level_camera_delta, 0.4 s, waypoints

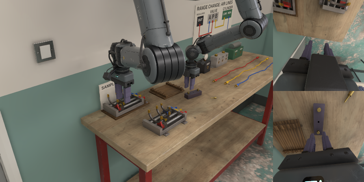R 295 617 1300, 0 100 0, 68 0 -73, 26. L -69 487 927, 0 100 0, 68 0 -73, 42. Base. Camera 692, -1 44 90, 100 3 0

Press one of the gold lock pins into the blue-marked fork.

R498534500500500500500 L500500500 B500500500
